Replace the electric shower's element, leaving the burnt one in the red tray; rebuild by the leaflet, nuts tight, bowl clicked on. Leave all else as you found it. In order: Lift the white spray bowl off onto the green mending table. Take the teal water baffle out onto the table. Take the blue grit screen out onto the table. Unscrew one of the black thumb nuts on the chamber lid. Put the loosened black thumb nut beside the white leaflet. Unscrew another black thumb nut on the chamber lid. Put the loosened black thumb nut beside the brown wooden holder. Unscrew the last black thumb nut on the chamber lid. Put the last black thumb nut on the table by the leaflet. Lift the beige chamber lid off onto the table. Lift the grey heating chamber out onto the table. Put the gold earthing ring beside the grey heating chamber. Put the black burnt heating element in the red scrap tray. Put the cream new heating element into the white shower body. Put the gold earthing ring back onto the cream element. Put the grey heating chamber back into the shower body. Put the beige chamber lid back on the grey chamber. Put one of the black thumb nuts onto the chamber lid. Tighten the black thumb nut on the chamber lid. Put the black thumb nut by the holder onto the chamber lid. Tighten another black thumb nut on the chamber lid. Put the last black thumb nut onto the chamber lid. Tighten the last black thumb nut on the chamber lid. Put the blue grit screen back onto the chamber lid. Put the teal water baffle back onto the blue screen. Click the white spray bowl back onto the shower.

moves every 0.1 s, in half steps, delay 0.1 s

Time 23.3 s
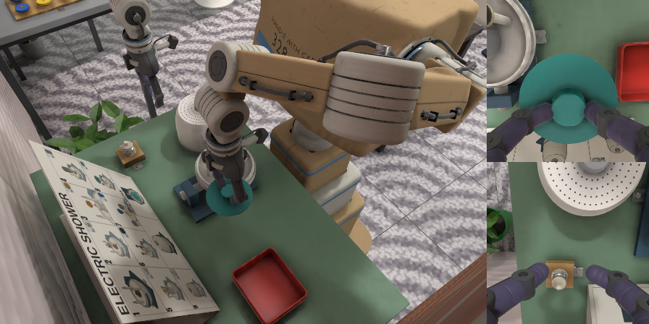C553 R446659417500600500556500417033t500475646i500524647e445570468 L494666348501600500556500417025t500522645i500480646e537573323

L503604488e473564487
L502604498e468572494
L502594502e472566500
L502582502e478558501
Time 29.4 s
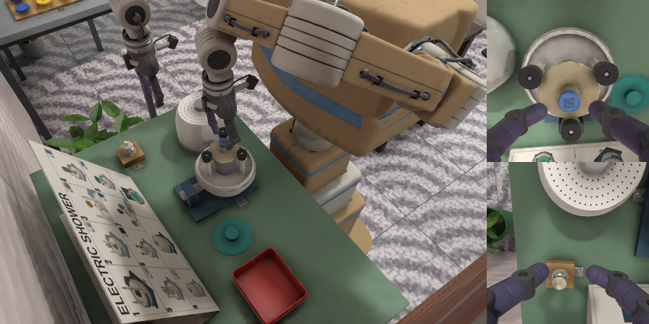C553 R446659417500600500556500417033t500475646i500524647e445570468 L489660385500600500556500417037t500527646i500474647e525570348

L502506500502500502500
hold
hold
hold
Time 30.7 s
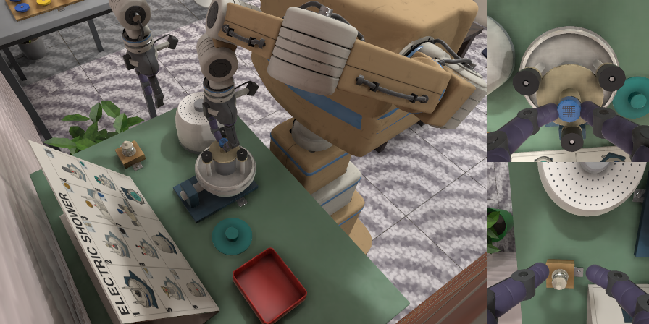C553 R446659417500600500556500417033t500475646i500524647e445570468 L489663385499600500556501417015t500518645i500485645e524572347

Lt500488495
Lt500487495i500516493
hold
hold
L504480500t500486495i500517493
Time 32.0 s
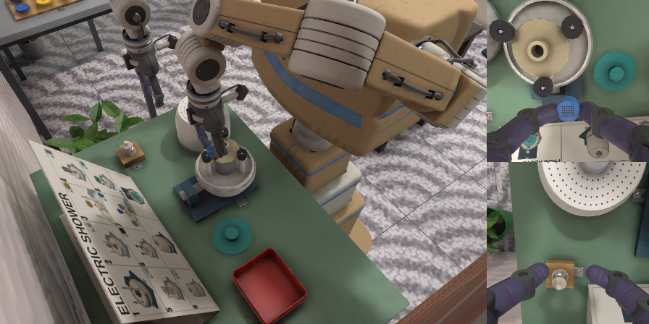C553 R446659417500600500556500417033t500475646i500524647e445570468 L483653369500600501556501417015t500517645i500485645e529567341

L471550414
L473568426
L477582439
L486594454
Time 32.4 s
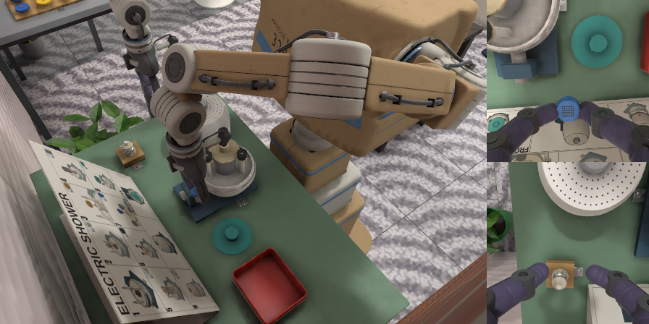C553 R446659417500600500556500417033t500475646i500524647e445570468 L476664350500600501556501417015t500517645i500485645e527575335

L490600468
L494596483
L499590494
L502572500
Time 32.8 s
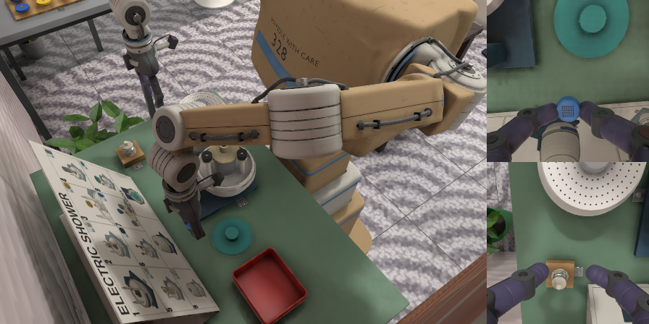C553 R446659417500600500556500417033t500475646i500524647e445570468 L473688342500600501556501417015t500517645i500485645e521593333

L504546502
L502522502
hold
hold
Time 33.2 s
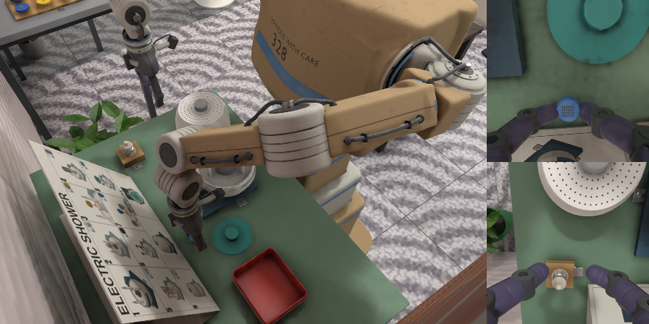C553 R446659417500600500556500417033t500475646i500524647e445570468 L472697342500600501556501417015t500517645i500485645e520598333

hold
L506502501
L506508501498500500500
L506512499
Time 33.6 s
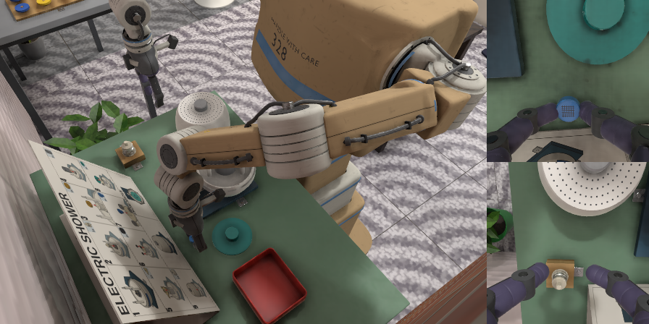C553 R446659417500600500556500417033t500475646i500524647e445570468 L473698342499600500556501417015t500517645i500485645e521598333

L506510499
L506506501
hold
L504498500
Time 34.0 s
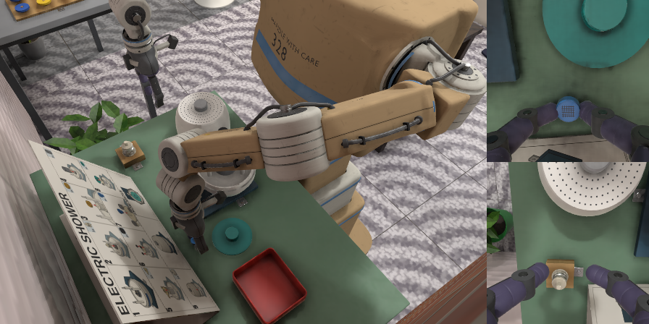C553 R446659417500600500556500417033t500475646i500524647e445570468 L473700342500600500556500417015t500517645i500485645e520600333

hold
Lt500490496i500515494
Lt500496499i500505499
Lt500501500i500499500
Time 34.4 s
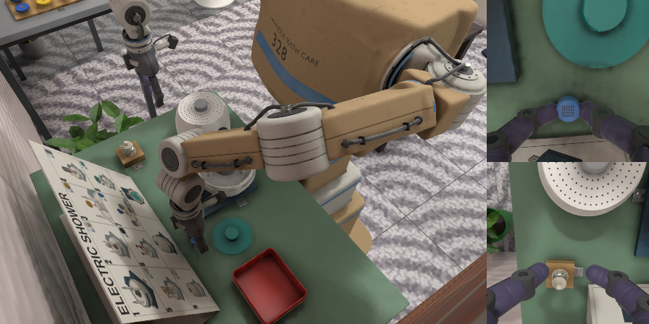C553 R446659417500600500556500417033t500475646i500524647e445570468 L473700342500600500556500417016t500517646i500485646e520600333

Lt500503500i500497500
Lt500505500i500495500
Lt500507500i500492500
Lt500505500
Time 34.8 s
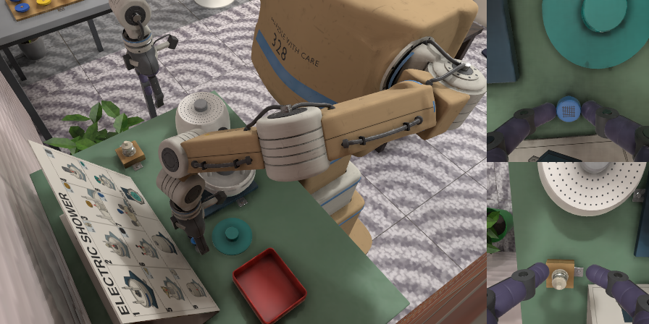C553 R446659417500600500556500417033t500475646i500524647e445570468 L473700342500600500556500417026t500523646i500480646e520600333

Li500496501
Li500498501
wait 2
L504478500
L504454500
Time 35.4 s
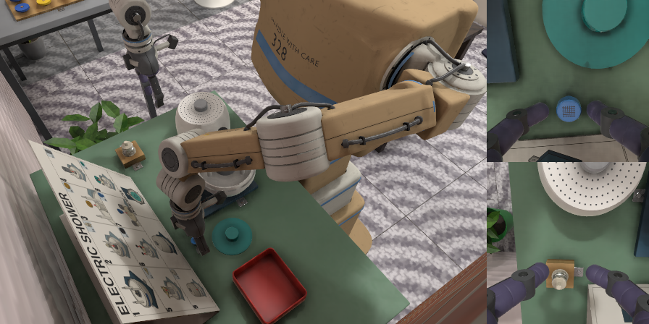C553 R446659417500600500556500417033t500475646i500524647e445570468 L473700342500600500556500417034t500525646i500475647e521599333

L504430500
L502412500500504500500
L504414500500526498500
L504424500500554498500
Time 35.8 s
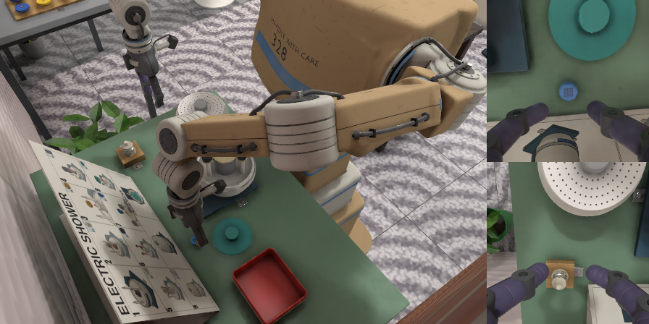C553 R446659417500600500556500417033t500475646i500524647e445570468 L473684342499600499553500415034t500525646i500475647e523587332

L505438505500580498500
L507448507500598498500
L511454509500606500500e508464513
L513456512500608500500e511466511
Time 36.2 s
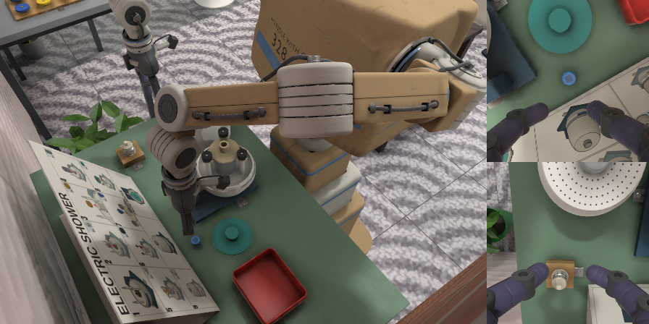C553 R446659417500600500556500417033t500475646i500524647e445570468 L474673343500600500503500400034t500525646i500475647e525579335

L514458516500608500500e511468511
L518460520500608498500e512468514
L521464527500608498500
L525470529500608498500
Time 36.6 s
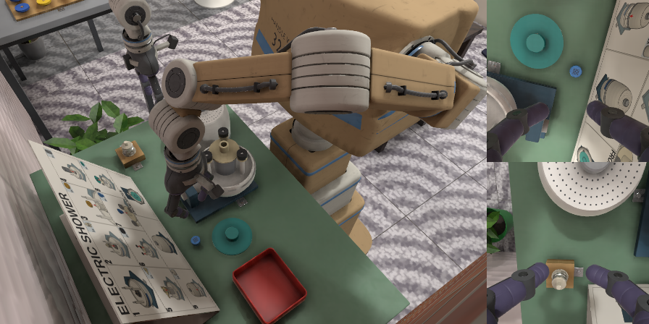C553 R446659417500600500556500417033t500475646i500524647e445570468 L477663347500600500423499436034t500525646i500475647e530569338

L526474532500608500500
L526478534502608500500e513478510
L526482534502606498500
L528488536500606498500
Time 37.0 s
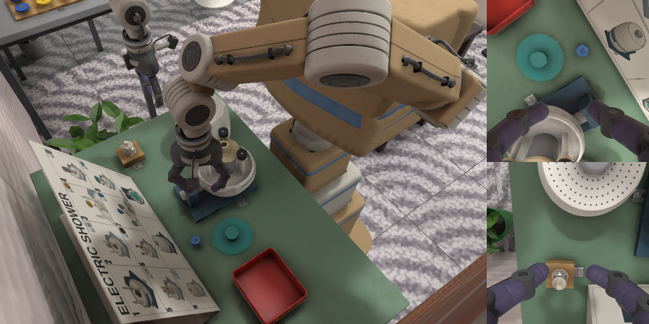C553 R446659417500600500556500417033t500475646i500524647e445570468 L481658353499600499400499502034t500525646i500475647e533563340

L530490536500606500500
L530492536500606500500
L528494536500606498500e506486515
L528496538502606498500
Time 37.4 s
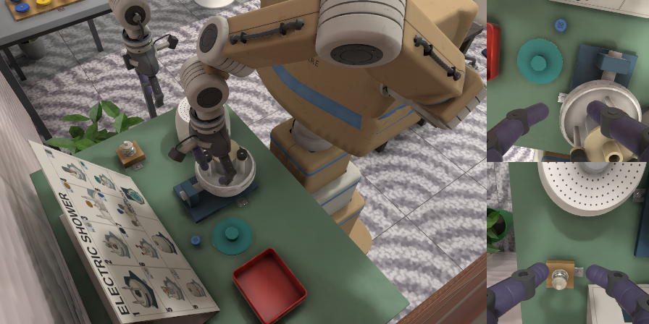C553 R446659417500600500556500417033t500475646i500524647e445570468 L487657361500600499432500574034t500525646i500475647e536558345

L528498538502608498500
L530498536500610500500
L530498536500608500500e504492513
L529498538502608498500
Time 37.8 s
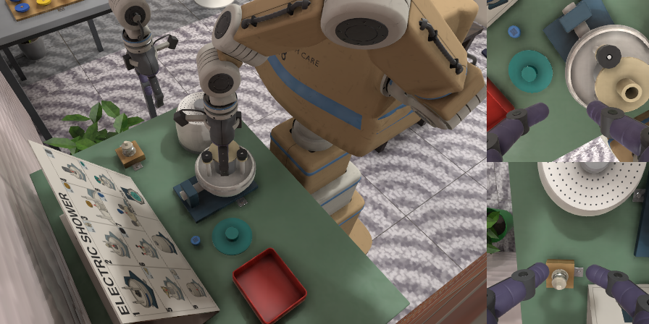C553 R446659417500600500556500417033t500475646i500524647e445570468 L493656370500600499516501599034t500525646i500475647e538554350

L528498538502606498500
L528498536500606500500
L526504532500600500500
L521510525500586498500
